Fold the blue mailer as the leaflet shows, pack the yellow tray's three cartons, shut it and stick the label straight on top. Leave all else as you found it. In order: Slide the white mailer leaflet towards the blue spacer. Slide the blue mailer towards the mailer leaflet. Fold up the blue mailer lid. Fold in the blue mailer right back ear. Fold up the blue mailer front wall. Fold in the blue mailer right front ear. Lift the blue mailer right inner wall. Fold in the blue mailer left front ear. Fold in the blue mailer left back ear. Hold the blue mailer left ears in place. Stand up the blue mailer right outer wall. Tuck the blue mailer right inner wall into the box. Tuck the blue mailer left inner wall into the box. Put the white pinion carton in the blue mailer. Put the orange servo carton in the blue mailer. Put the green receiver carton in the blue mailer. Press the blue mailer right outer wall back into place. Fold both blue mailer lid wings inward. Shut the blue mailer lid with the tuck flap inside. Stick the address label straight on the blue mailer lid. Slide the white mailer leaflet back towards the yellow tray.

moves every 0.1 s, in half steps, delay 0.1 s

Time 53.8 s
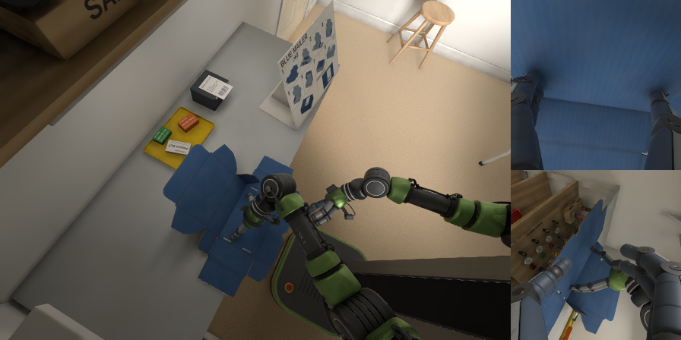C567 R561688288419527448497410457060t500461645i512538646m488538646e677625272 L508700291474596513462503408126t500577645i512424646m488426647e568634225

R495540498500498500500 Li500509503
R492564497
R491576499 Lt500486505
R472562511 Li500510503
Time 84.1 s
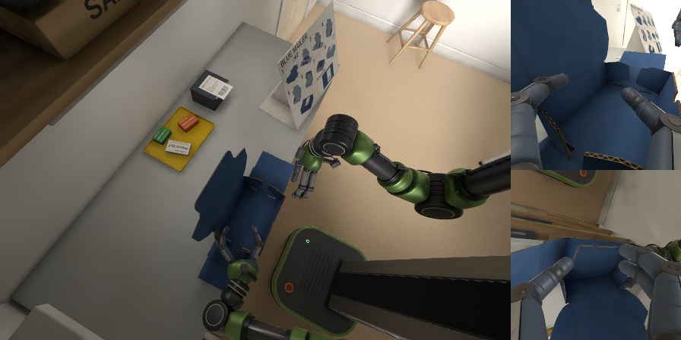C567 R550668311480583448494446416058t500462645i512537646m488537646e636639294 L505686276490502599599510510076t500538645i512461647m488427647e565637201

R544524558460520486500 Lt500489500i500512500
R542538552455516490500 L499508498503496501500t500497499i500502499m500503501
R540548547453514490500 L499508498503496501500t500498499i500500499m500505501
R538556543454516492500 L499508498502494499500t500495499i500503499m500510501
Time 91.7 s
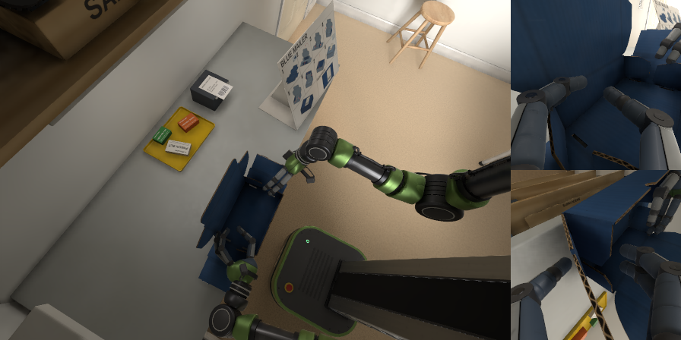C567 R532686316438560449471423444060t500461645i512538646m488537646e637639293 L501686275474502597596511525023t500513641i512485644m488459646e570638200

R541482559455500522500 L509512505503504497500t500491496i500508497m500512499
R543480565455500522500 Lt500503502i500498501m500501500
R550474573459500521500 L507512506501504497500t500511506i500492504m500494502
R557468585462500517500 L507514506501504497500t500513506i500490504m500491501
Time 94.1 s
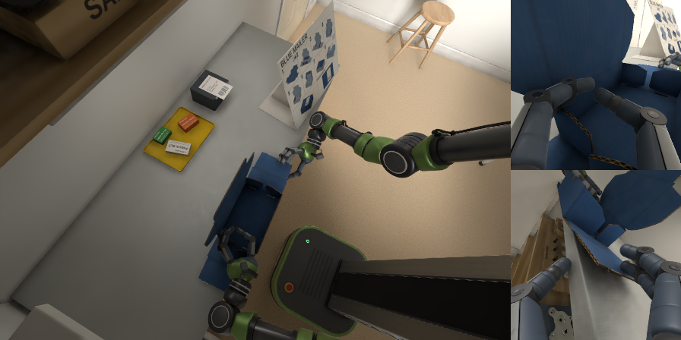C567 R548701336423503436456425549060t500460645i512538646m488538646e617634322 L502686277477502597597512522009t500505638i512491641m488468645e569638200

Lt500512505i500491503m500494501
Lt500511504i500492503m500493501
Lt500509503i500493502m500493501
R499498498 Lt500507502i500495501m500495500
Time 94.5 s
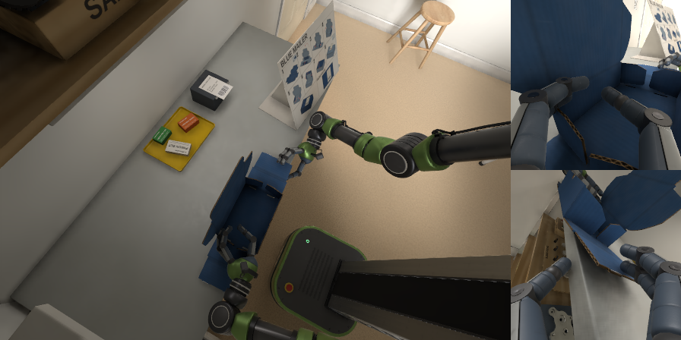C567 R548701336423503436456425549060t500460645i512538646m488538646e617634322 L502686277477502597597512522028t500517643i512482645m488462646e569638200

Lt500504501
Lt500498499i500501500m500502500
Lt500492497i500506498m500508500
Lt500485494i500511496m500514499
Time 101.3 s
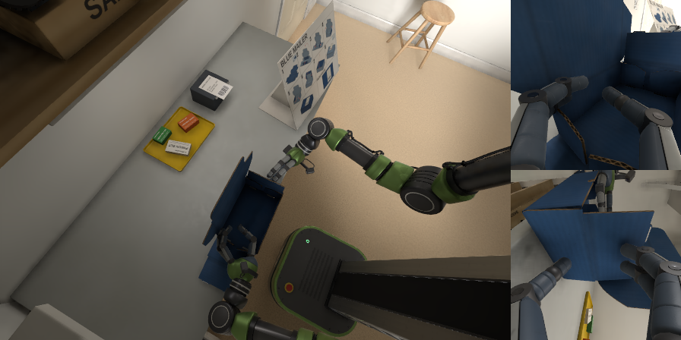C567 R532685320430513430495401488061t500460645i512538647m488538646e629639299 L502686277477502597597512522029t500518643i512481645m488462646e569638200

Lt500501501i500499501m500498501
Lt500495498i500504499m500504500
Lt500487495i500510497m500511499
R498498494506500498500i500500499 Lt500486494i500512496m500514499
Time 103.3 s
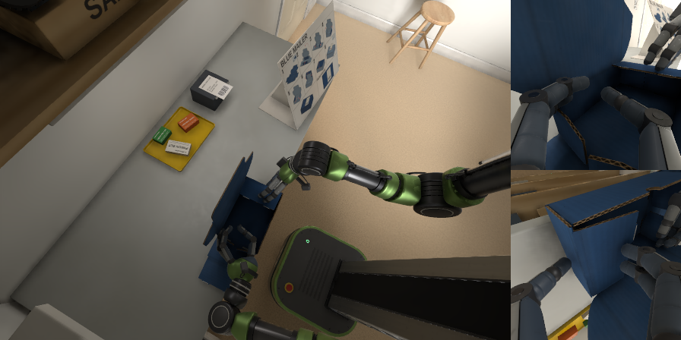C567 R527688310448580470465447423061t500460645i512539647m488538646e634639295 L502686277477502597597512522029t500518643i512482645m488462646e569638200

R497504499506500498500 Lm500496500
Ri500499500 Lt500500501i500499500m500499500
Lt500494498i500505499m500505500
Lt500486495i500511497m500512499
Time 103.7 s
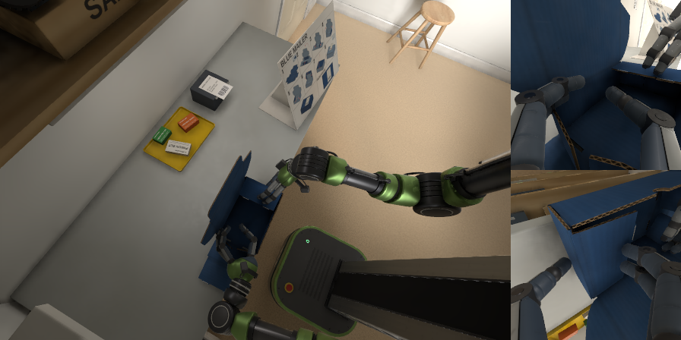C567 R527688310449581471464450421062t500460645i512540647m488538646e634639295 L502686277477503597597512522035t500521644i512479646m488459646e569638201

R497504499505500496500t500505500i500500501m500495500 Lt500485494i500512496m500514499
R493512494515498490500i500501500 Lt500492497i500507498m500508500
R492520490526498483500t500505500i500500499m500495500 Lt500503501i500499500m500500501
R492526490536498477500t500505500i500500499m500495500 Lt500510504i500493503m500494501
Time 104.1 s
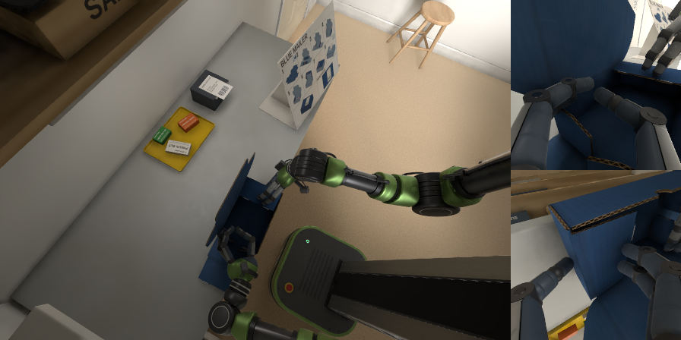C567 R527689309452584476463456418056t500464645i512540647m488534646e632639295 L502686277477502597597512522012t500507639i512489643m488468646e569638200

R493528492540498476500t500499500m500495500 Lt500512505i500491503m500492501
R494528496538498476500t500499500m500495500 Lt500510503i500492502m500492500
R497526497534498478500t500503500i500498501m500499500 Lt500507502i500494501m500493500
R497522499533500480500t500507499i500495500m500497499 Lt500505501i500496501m500494500
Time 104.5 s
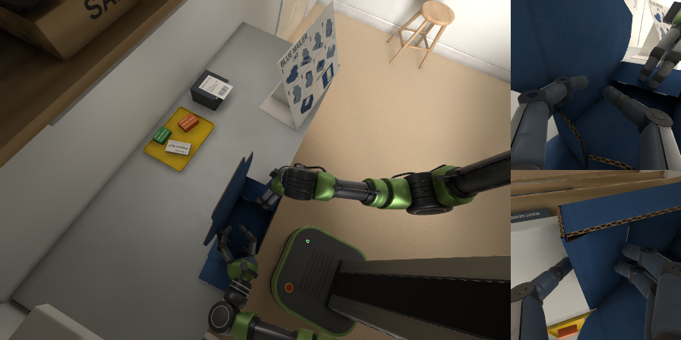C567 R526693309463593493460477411053t500465645i512540646m488530646e625639295 L502686277477503597597512522032t500519644i512480645m488462646e569638200

R500518500532500483500 Lt500501500i500499500m500497500
R501516502530500484500t500506500i500495500m500496500 Lt500496499i500503499m500501500
R501518504525500488500t500505500m500496500 Lt500491497i500507498m500505500
R502518506516500492500i500497500m500496500 Lt500490496i500509498m500507500
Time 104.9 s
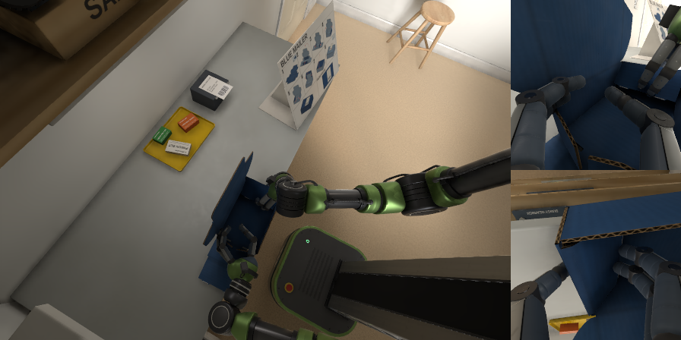C567 R526696309470595507458494409045t500470645i512535646m488528646e622639295 L502686277477503597597512522031t500519644i512480645m488462646e569638200

R503518507t500505500i500496500m500495500 Lt500495498i500505499m500504500
R504516511t500505499i500496500m500495500 Lt500502500i500499500m500500501
R505514513t500505499i500496500m500495500 Lt500507502i500495501m500496500
R506510515t500506499i500495500m500494500 Lt500508503i500494502m500495500
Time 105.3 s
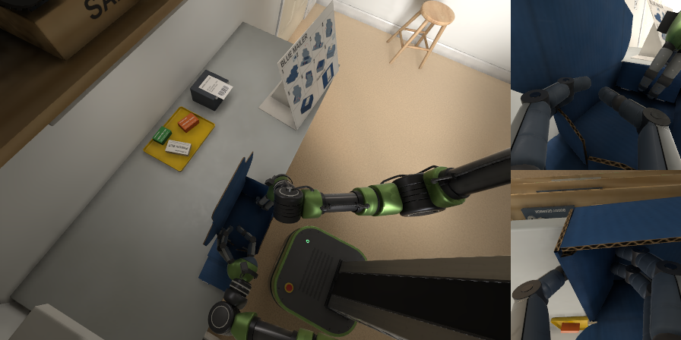C567 R527698310473595512458500409037t500474645i512531646m488524646e620638294 L502686277477502597597512522022t500513641i512485644m488464646e569638200

R508506514t500505499i500496499 Lt500508503i500494502m500494500
R506502515t500505499i500496499m500495499 Lt500504502i500497501m500496501
R504500511t500504499i500496499m500494499 Lt500499500i500501500m500499501
Rt500504500i500496500m500493499 Lt500496498i500504499m500502500
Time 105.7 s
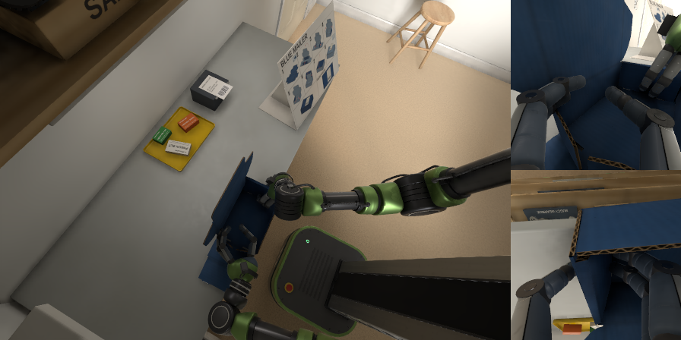C567 R528699312473596512459499409028t500480643i512527646m488523646e621638295 L502686277477503597597512522034t500520644i512479646m488461647e569638200

R502500506t500504499i500495499m500491498 Lt500494498m500503500
Rt500505499i500494499m500489498 Lt500497499m500502500
Rt500505499i500493499m500488498 Lt500501500i500500499m500499500
R500500500t500506499m500488497 L501500502500500500500m500499500
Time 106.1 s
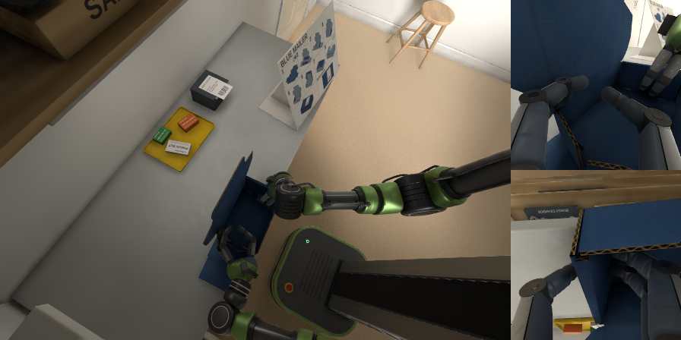C567 R528698313473596512459499409023t500484643i512525646m488522647e621639295 L502686277477502597597512522026t500515643i512483645m488463646e569638200

Rt500507498i500493499m500487497 Lt500502500i500499500
Rt500508497i500492498m500486496
Rt500510497i500491498m500486496
Rt500511496m500485496
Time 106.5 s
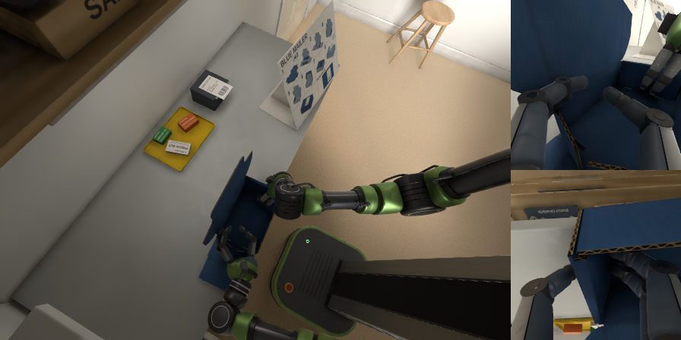C567 R528698312473596512458500409021t500484644i512523646m488521647e621639295 L502686277477503597597512522028t500517643i512482645m488462646e570638200

Ri500491497m500485495
R503500503t500512495i500490497m500484495 L504506499503500497500
R504502505t500514494i500489497m500483494 L506512498505500496500
R505502507 L507514497507500495500t500499500
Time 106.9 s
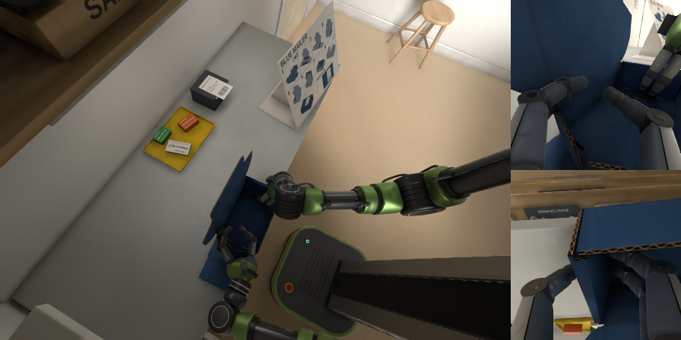C567 R528698313473596512459499409020t500484643i512523646m488520647e621639295 L502686277477502597597511522029t500517643i512482645m488462646e569638200

Rt500515494i500488497m500482494 Lm500501500
Rm500481494 Li500501500
Rt500515493i500487496m500480493
Rt500516493i500487496 Lm500501500
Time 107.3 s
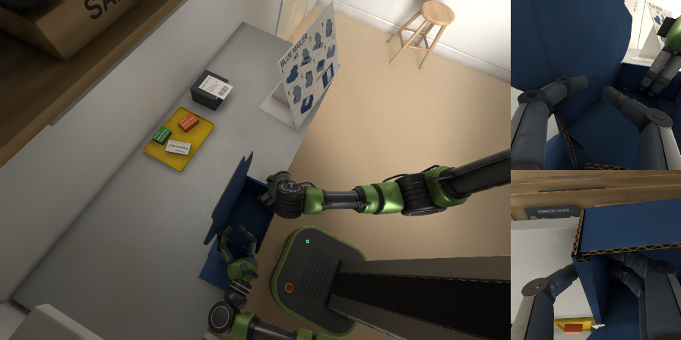C567 R528698313473595512459499409017t500486643i512521646m488519647e622638295 L502686277477501597597511523027t500516643i512482645m488461646e568638200

Rt500517493i500487496m500480493 Lt500501500i500499500
Rt500516493i500490497m500482494 Lt500502501m500499500
Rt500513495i500494498m500486495
Rt500514494i500495498m500486495 Lt500502501
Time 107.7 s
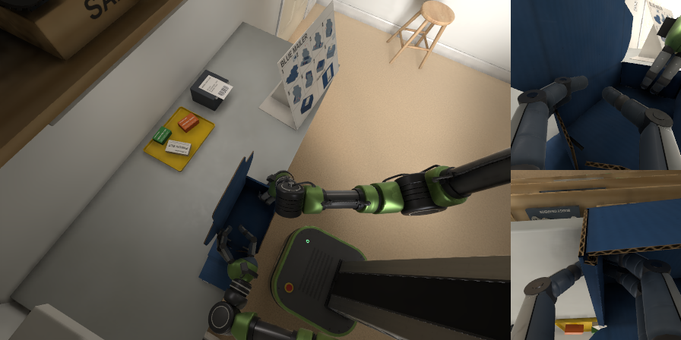C567 R528699314473596512458500409006t500490642i512513644m488512645e622639295 L502686277477502597597511522029t500517643i512482645m488461646e569638200

Rt500515492i500495498m500486494
Rt500516492i500493498m500485494
R499498496500500500500t500518491i500492497m500483493
Rt500515494i500494499m500484494
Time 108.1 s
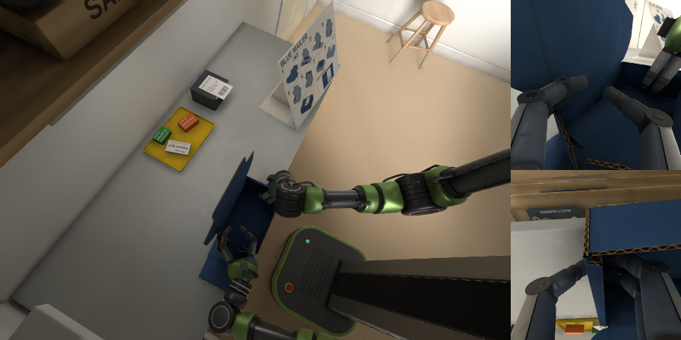C567 R529699314473596512458500409004t500491642i512512644m488511645e622639295 L502686277477502597597511522030t500518643i512482645m488461646e569638200

R499498496495496509500t500513495i500496499m500486495
R501498497488494518500t500511495i500498499m500488495
R502498499482490526500t500510496i500499500m500489496
R504498499479488530500t500509496m500490496
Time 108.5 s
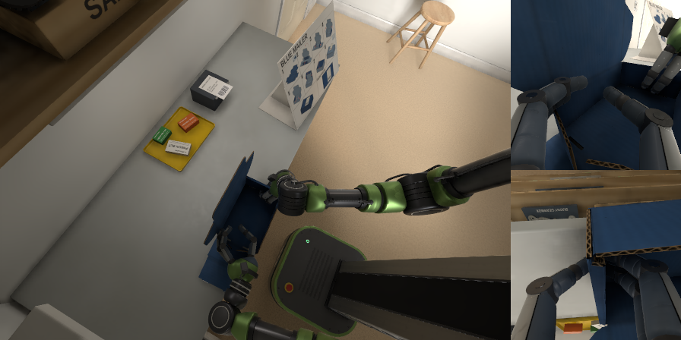C567 R529699314469595509460495408004t500490642i512513644m488511646e624639295 L502686277477502597597511522030t500518643i512482645m488461646e569638200

R504498499480488531500i500499500
R503498497480488531500i500499500 L506512498
R501498497484490526500t500510496i500498499m500489495 L509494496t500499499m500501500
R500498496t500509497 L513474495503502497500
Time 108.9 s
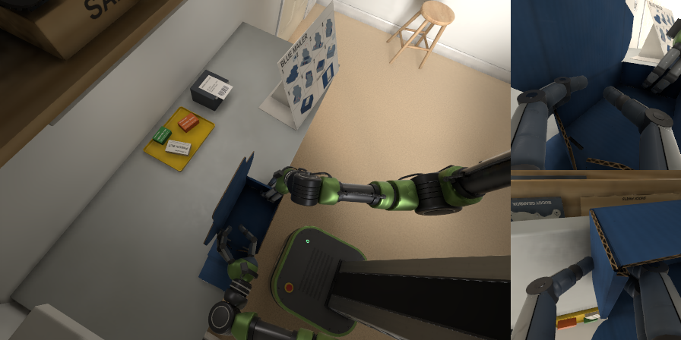C567 R529699314453588495469479407005t500491642i512513645m488512646e635639295 L502686277477502597597511522030t500518643i512482645m488461646e569638200

L515468500498508507500
Rt500507498m500488495 L512466508494516517500t500499500i500502500m500502500
L510476515488524529500t500498500m500503500
Rt500503500i500499500m500490496 L508482520483528533500
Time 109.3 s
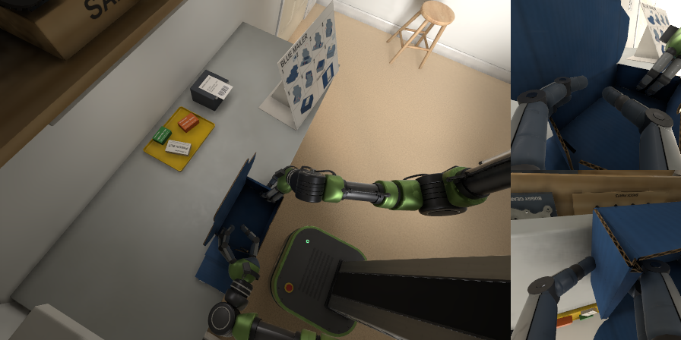C567 R529698313450587493471476407005t500492642i512515645m488513647e637639295 L504682277483504599597517516027t500516643i512483645m488462646e571639200

Rt500502500 L507488523482530535500t500510503i500492502m500506501
L506492526480530536500i500492502m500512500
Rt500503499 L506492526481532538500
L506492526480532536500
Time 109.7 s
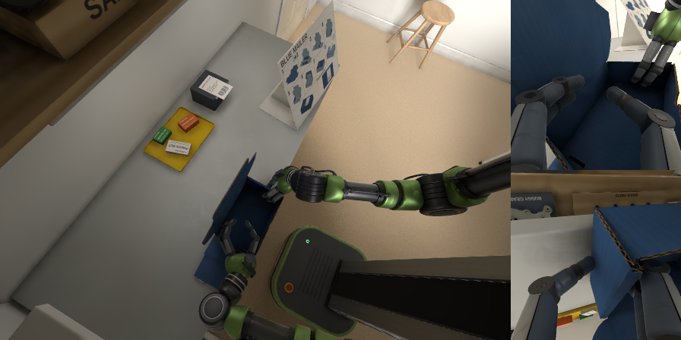C567 R529698313450586493471476407005t500492643i512516645m488513647e637639295 L505680281496511599594534500034t500524645i512477646m488470647e569638201

L508490525480532536500
L508490527480530536500
L508490527481530538500
L507492523482526531500
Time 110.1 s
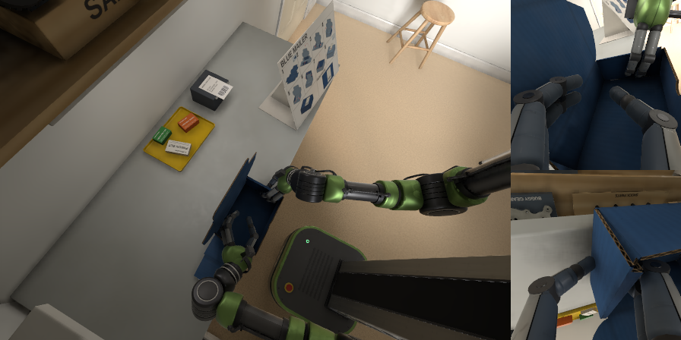C567 R529698313450586493471476407005t500492643i512516645m488513647e637639295 L507679285511523597583552478034t500526646i512475647m488475646e564637204

hold
hold
hold
L502500499501500502500
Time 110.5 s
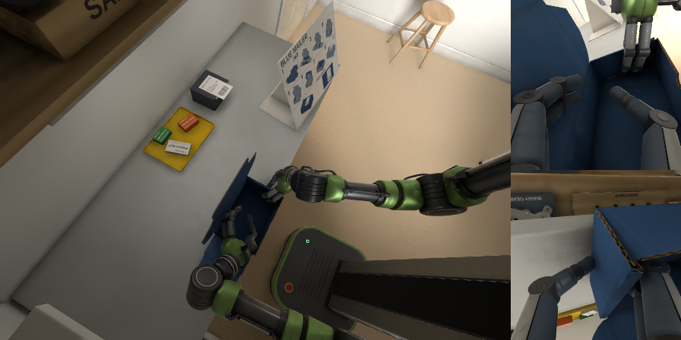C567 R529698313450586493471476407005t500492643i512516645m488513647e637639295 L507679287516529594576557469034t500526646i512475647m488475646e563637206

Ri500497499m500489495 L502500499501500502500
hold
hold
R502498499 L506494510491512514500
L508492520481524529500
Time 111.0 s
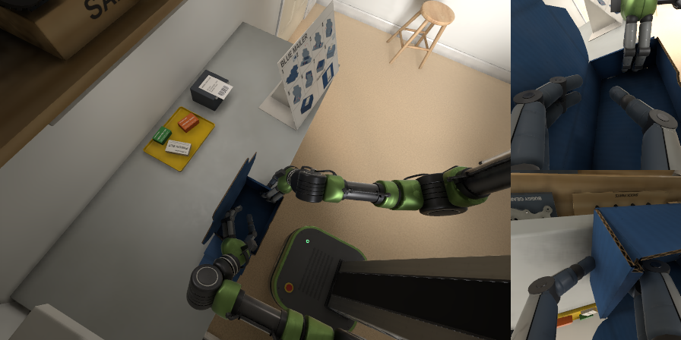C567 R529698313450586493471476407005t500492643i512515645m488513647e637639295 L507679287516529594576558469034t500526646i512475647m488475646e563637206

L509488529477532539500
R502498499 L509488529478532541500
L509490529479532539500
L508490527478530537500
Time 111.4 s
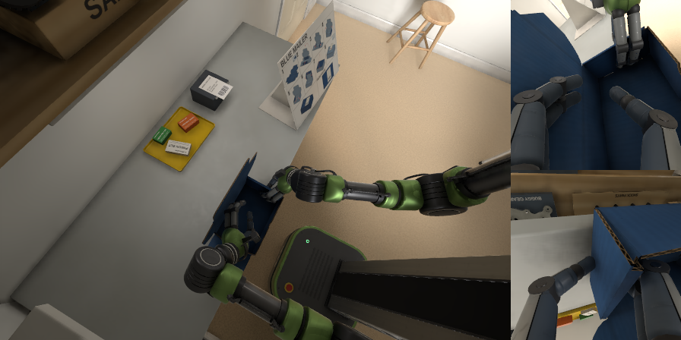C567 R529698313450586493471476407005t500492643i512515645m488513647e637639295 L509678291524545586555567450034t500526646i512475647m488475646e561636209

L508490527480530536500
L508490527480530536500
L511490528480532536500
L511490528480532536500
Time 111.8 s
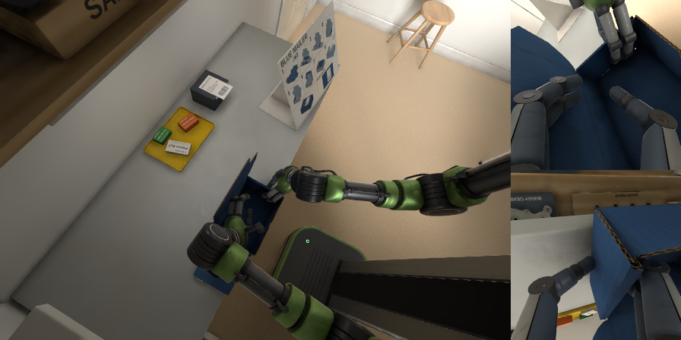C567 R529698313450586493471476407005t500492643i512515645m488513647e637639295 L510677295527557578535569437034t500526646i512475647m488475646e560635213

L511490528480532536500
L511492528480530536500
L511492528480530536500
L511492528479530539500
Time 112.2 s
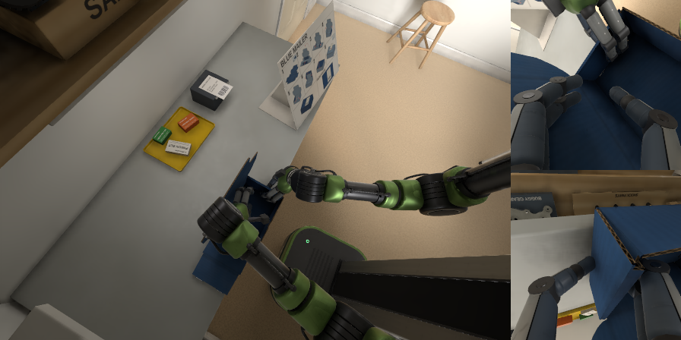C567 R529698313450586493471476407005t500492643i512515645m488513647e637639295 L511676299526570566511566425034t500526646i512475647m488475646e559634218

L510490526479532539500
L510490526480532536500
L511490528480532536500
L511492528480530536500
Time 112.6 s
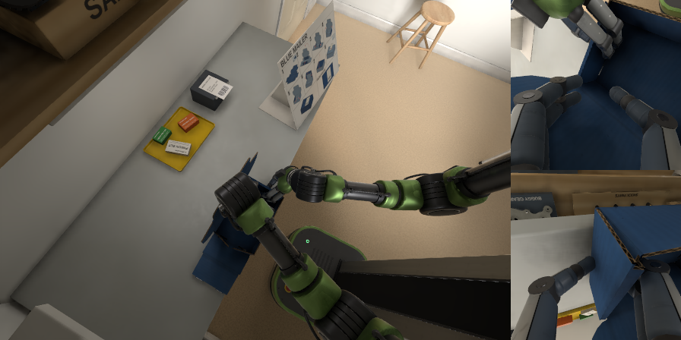C567 R529698313450586493471476407005t500492643i512516645m488513647e637639295 L512675303521583552482555419034t500526646i512475647m488475646e560632224

Ri500498500m500488495 L514498529482528535500
L514506529483526533500
L515528533487518522500
L518546534
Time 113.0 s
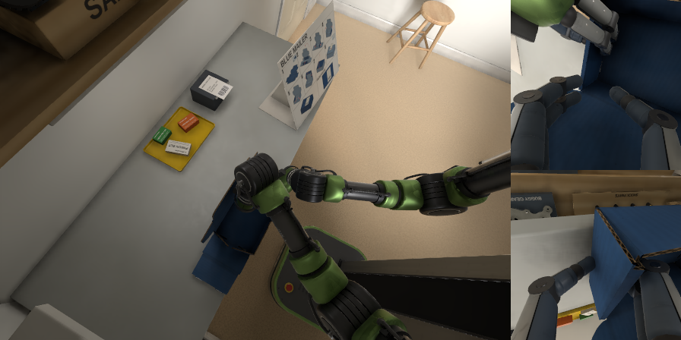C567 R529698313450586493471476407005t500492643i512516646m488512647e637639295 L514676307513590542463544418034t500526646i512475647m488475646e561631228

L515544526498504505500
L510528515
hold
hold
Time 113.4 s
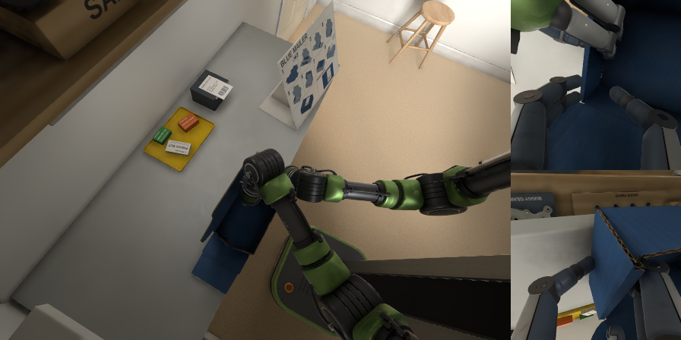C567 R529698313450586493471476407005t500492643i512516646m488512647e637639295 L516682311511591539459540418034t500526646i512475647m488475646e562631230

hold
hold
hold
hold
R501498497 L503496497
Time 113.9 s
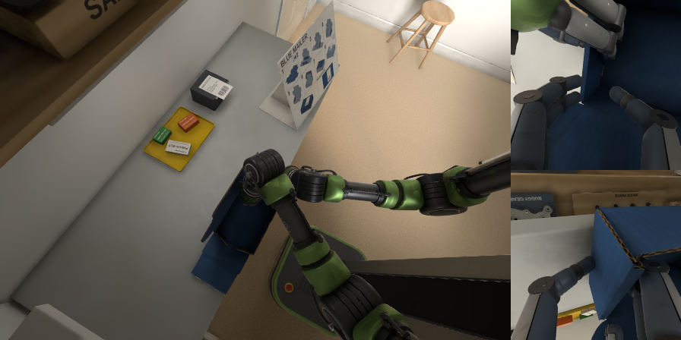C567 R529698313450586493471476407005t500492643i512516646m488512647e637639295 L516682312511591540459541418034t500526646i512475647m488475646e562631230

R503498497 L504496494
hold
hold
hold
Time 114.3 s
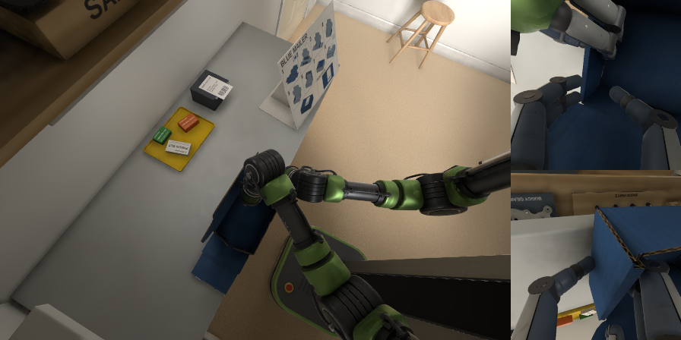C567 R529698313450586493471476407005t500492643i512516646m488512647e638639295 L516682311511591540459541418034t500526646i512475647m488475646e562631230

hold
L503506497500510500500
L505514496500518500500
R502500499 L504522494500518500500
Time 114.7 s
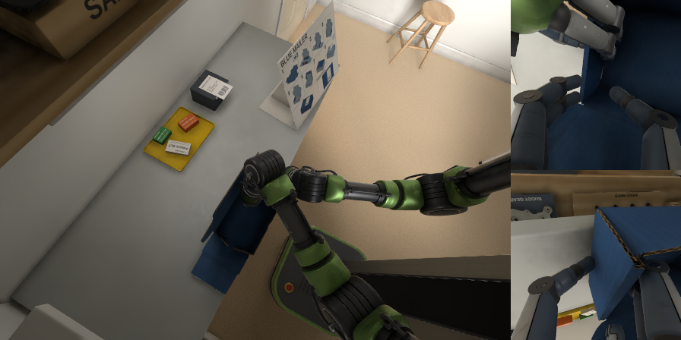C567 R529698313450586493471476407005t500492643i512516646m488512647e638639295 L516682311512591540458541419034t500526646i512475647m488475646e562631230

L504528494
R502502499 L502530493
L500528494
L499528492506500498500
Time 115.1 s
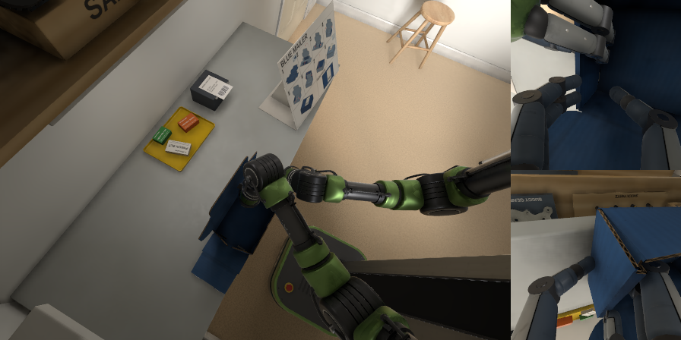C567 R529699313450587493471476407005t500492643i512516646m488512647e638639295 L516686310515591539453541422035t500526646i512473647m488475646e563631229

R499498498 L499530492509500494500
L499532492516502492500i500505500
L500532494517502489500i500507500m500504500
Ri500497499 L500528494514500492500i500509500
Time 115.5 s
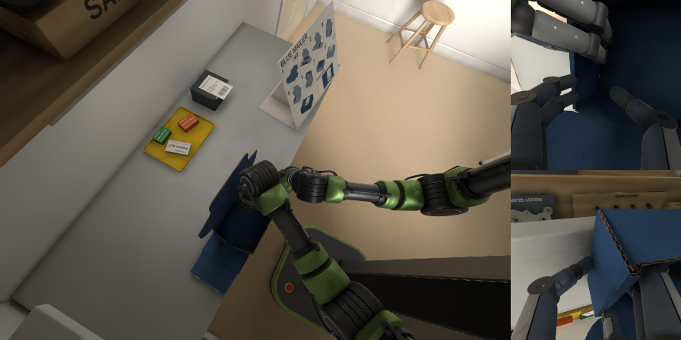C567 R529699313450586493471476407006t500491643i512515646m488511647e637639295 L516687310518587545454548426040t500526646i512468647m488470647e562632227

Rt500506498i500496498m500488494 Li500512499m500508500
Rt500508497i500495498 Li500514499m500509500
Rm500487494 Li500516498m500511499
L504518499494500502500i500518498m500512499
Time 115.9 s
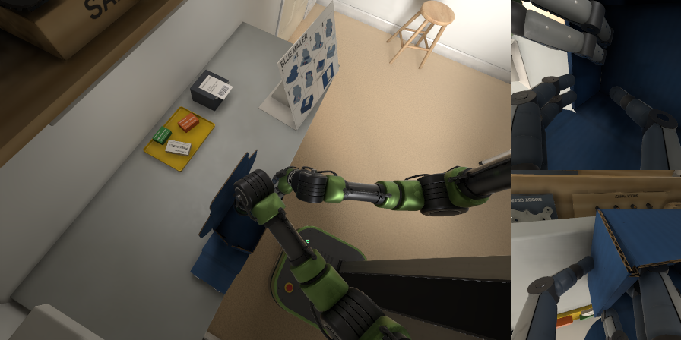C567 R529699313450586493471476407005t500491643i512514646m488511646e637639295 L516688310522583551456555430041t500526646i512467647m488469647e563633224

Li500519498m500513499
Rt500504499i500499499m500490495 Li500520497m500514498
Rt500503500i500499500m500491496 L503522497494500502500i500521496m500514498
R500500500t500502500i500501500m500492496 L502526495503500497500i500521496m500514498
